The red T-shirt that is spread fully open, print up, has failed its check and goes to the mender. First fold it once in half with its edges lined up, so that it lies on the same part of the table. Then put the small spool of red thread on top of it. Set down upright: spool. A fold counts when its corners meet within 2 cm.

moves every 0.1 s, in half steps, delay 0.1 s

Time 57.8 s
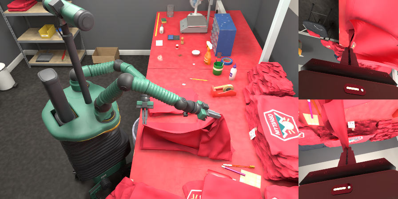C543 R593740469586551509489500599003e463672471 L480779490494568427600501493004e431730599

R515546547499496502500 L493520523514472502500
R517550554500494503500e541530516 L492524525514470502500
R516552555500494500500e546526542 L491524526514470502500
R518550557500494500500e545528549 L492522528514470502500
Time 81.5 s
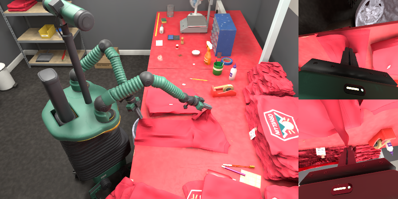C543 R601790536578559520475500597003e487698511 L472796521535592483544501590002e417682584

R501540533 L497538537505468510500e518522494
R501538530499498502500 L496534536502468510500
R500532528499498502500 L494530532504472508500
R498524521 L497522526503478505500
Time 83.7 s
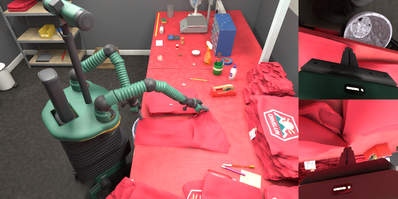C543 R601810551576561522473500596003e490719522 L471813537528596498507500600002e424690583

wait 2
R492500509
R487504518
R487502515
hold
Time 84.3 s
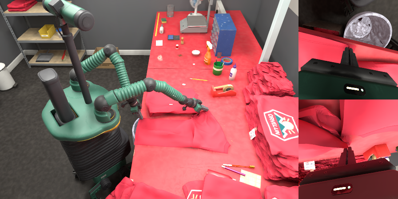C543 R601811553576561522472500596003e489719524 L471813537528596498507500600002e424690583

hold
hold
hold
hold
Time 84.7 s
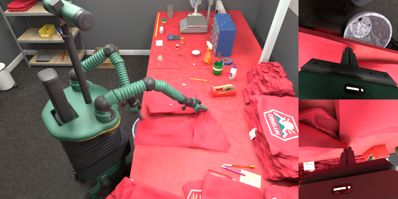C543 R600811554576561522473500596003e489719525 L471813537528596498507500600002e424690583

hold
R497496510500500500527 L498500514500500500540
R496496520 L500502528500500500540
R495496527 L499502536500500500539
R495496527 L497500537500502500500
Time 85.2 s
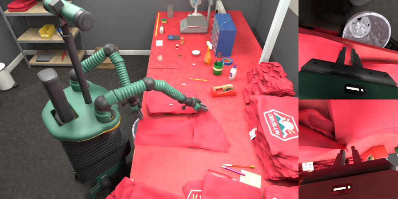C543 R600811556576561522472500596030e488720526 L471814540527596498508500600026e423690585

R493496523500498500500 L497498537500506500500
R493492520 L497494534501510498500e491500532
R496474515500498500500 L498478524500516497500e484490531
R495456509499498502500 L497460516500522494500e474476528
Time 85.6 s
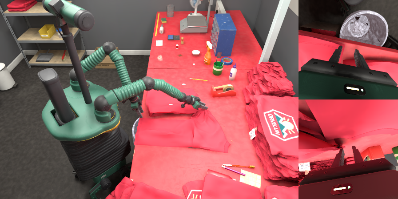C543 R599811561576562523472500596030e487721529 L471814547528596497513500599044e421689590

R490440502499500504500 L498444509498528493500
R483434496498500509500 L500438506498532490500
R475434492497500510500 L506440505496534492500
R469442487495500512500 L509448505498534493500
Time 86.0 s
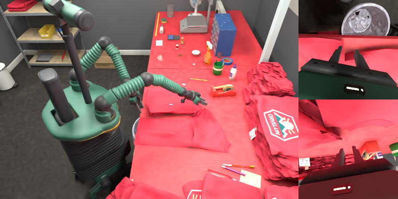C543 R597799561573565522471500596030e486712527 L472802549532594489534500594044e414682596

R460450485496502515500 L512456505497534495500
R457452482496502515500 L512460505497536495500
R456454481496502515500 L512462505495536496500
R457456479496502515500 L512464505497532495500
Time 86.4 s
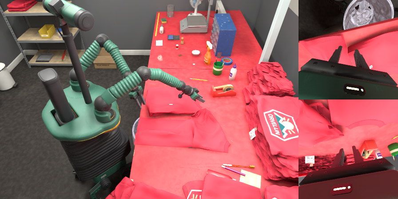C543 R590789558567572519472500596030e482698524 L475793550531593479556500583044e409682605

R466464484497500513500 L510470503497526495500
R475474489497500510500 L506476502498518496500
R486486491 L503486500498510499500
R494492498500500503500 L500494500
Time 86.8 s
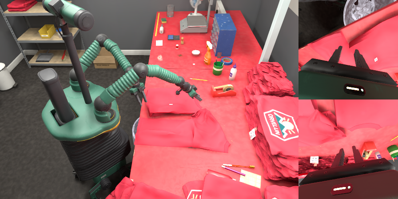C543 R584783555561577517473500596030e479689520 L477788551529592473569500572044e406686614

R497496500
hold
hold
R494506485500500500470
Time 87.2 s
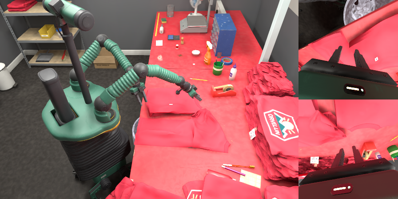C543 R583783555561578517473500596030e479689520 L477788551529592472570500572044e406687615

R492516467
R490522447500500497500
R488526437501500496500
R489526433
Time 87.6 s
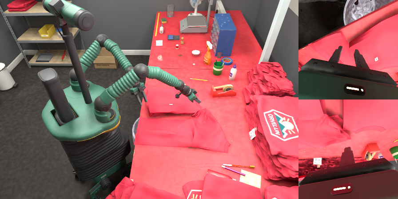C543 R582787547561577517473500596000e480688516 L477788551529592472570500572044e406687615

R487528434501500498500
R486532436501500498500
R487540442500500497500
R488550456
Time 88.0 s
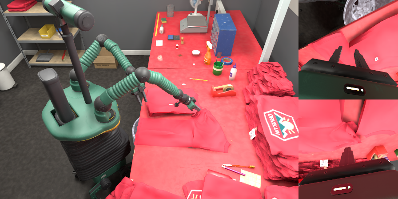C543 R580794533563576518473500596000e482688507 L477788551529592472570500572044e406687615

R489560473
R491566489
R489562504
R477538528
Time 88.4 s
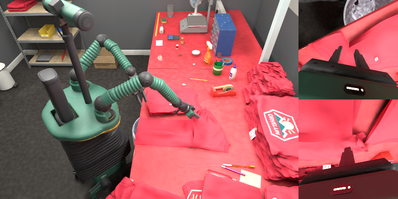C543 R578808528563576518473500596000e486694505 L477788551529592472570500572044e406687615

R460512550500500503500
R454496561
R457488560
R479466543498500499500
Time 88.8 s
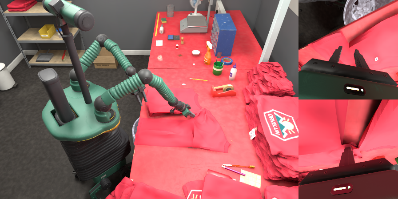C543 R571811538562576518472499596000e485696513 L477788551529592472570500572044e406687615

R508446525501500496500
R538456514502500491500
R562480513503500487500
R573496512504500485500
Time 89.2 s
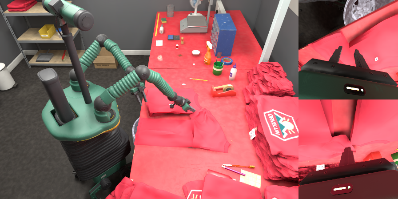C543 R575804544565574519473500596000e481692518 L477788551529592472570500572044e406687615

R573504512506500484500
R556524511504500485500
R541542511503500487500
R545534515502500488500
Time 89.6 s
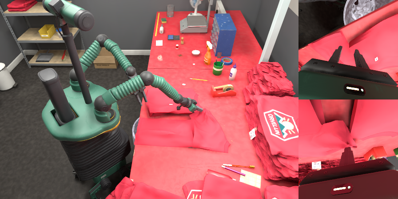C543 R589808546572567521473500596000e487703519 L477788551529592472570500572044e406687615

R558514518502500488500
R561496518502500491500
R552480513
R530454507
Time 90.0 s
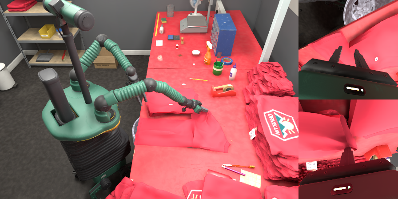C543 R601811550576562521473500596000e490717520 L477788551529592472570500572044e406687615

R506432502500500500500
R481426497499500504500
R463432495497500510500
R448442490496500515500
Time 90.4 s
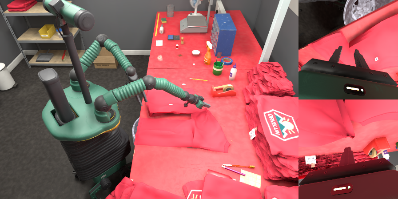C543 R601799550574563521473500596000e490711518 L477788551529592472570500572044e406687615

R441450489496500517500
R435454487495500519500
R435458487495500519500
R445462490496500517500
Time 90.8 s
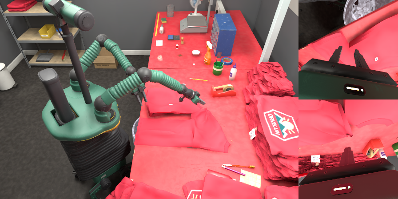C543 R590789548567572519473500596000e484695517 L477788551529592472570500572044e406687615

R460470492497500513500
R477482496498500509500
hold
hold
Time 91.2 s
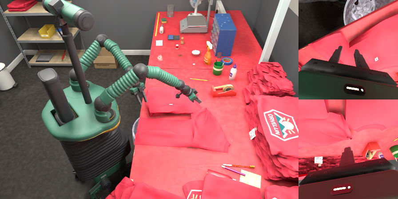C543 R583784546561577518473500596000e479687515 L477788551529592472570500572044e406687615

hold
hold
R502506504500500497500
R511520512501500493500
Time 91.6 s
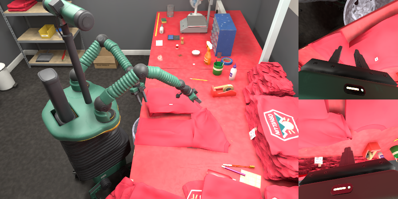C543 R583784546561578517473500596000e479687515 L477788551529592472570500572044e406687615

R520534520502500491500
R526544528502500488500
R530550530504500485500
R531552531504500485500
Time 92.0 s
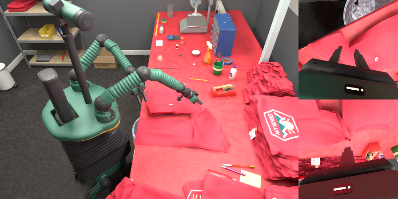C543 R588793551565573518473500596000e482694519 L477788551529592472570500572044e406687615

R531550529504500485500
R528546529504500485500
R520534522503500487500
R513522516502500491500
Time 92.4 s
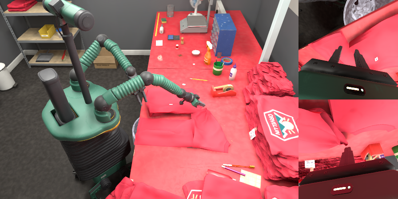C543 R595804557572567521473500596000e486708525 L477788551529592472570500572044e406687615

R504508508
R500500503
hold
hold
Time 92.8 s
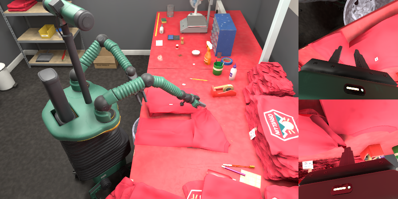C543 R596806558574564521473500596000e487713527 L477788551529592472570500572044e406687615

hold
R496506499
R495516496
R498522493
R499520489
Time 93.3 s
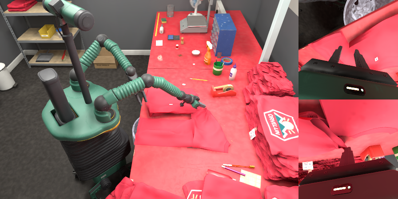C543 R596809558574564521473500596000e487715527 L477788551529592472570500572044e406687615

R499516483
R497510479
R497498479
R497488482
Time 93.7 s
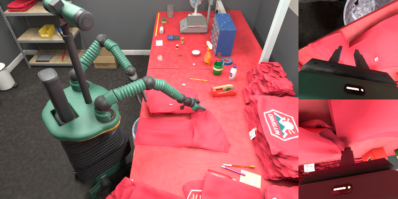C543 R596813555574564521473500596000e489717525 L477788551529592472570500572044e406687615

R496468489
R493454499
R489452517
R483462535
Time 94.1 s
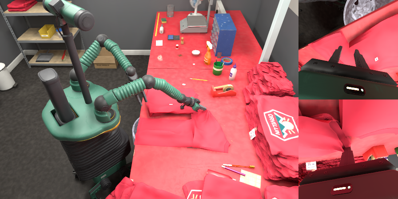C543 R596808552574564521473500596000e488712523 L477788551529592472570500572044e406687615

R481476550
R482486555
R483490551
R486490541
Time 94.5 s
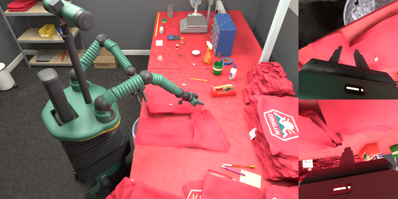C543 R593803561574564521473500596000e484709530 L477788551529592472570500572044e406687615

R492492522
hold
R497496500
hold
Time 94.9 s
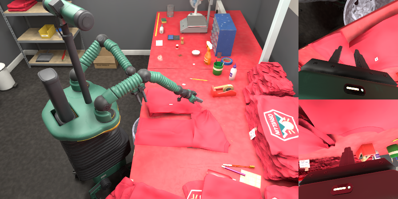C543 R591802567574564521473500596000e482710534 L477788551529592472570500572044e406687615

hold
R500496484
R503496466
R505498454
R505500454
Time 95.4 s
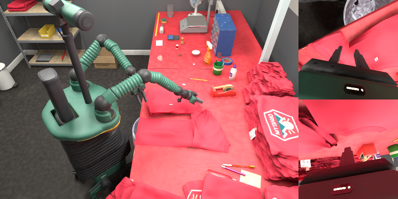C543 R592802564574564521473500596000e483709532 L477788551529592472570500572044e406687615

R509502458
R517506465
R521520478500500497500
R521532494501500496500
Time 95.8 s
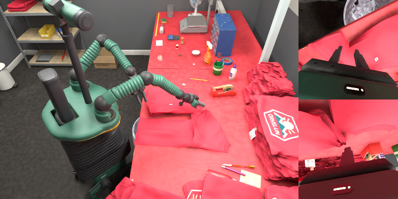C543 R595804555574564521473500596000e486709525 L477788551529592472570500572044e406687615

R523532509501500496500
R524524518501500496500
R517508520501500496500
R510490516
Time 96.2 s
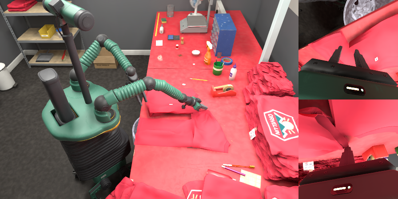C543 R600811556575562521473500596000e489719525 L477788551529592472570500572044e406687615

R501470511
R495456509
R484458516500500500500
R473470522499500502500
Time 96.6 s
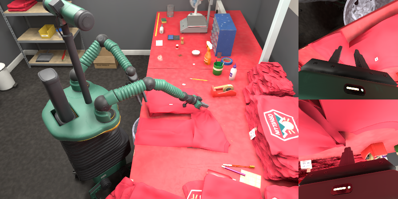C543 R602807558576562521473500596000e488718526 L477788551529592472570500572044e406687615

R464482527499500504500
R461488530
R463492529
R468492523499500502500
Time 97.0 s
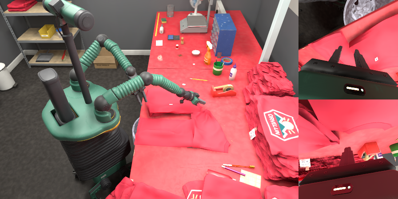C543 R595803564575563521473500596000e484712531 L477788551529592472570500572044e406687615

R480494512
R492494504
hold
hold
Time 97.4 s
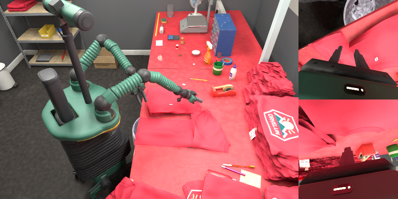C543 R591802567574564521473500596000e482710534 L477788551529592472570500572044e406687615

R500498482502500501534
R501500462506500502500
R502504439509500502500
R504508430510500503500
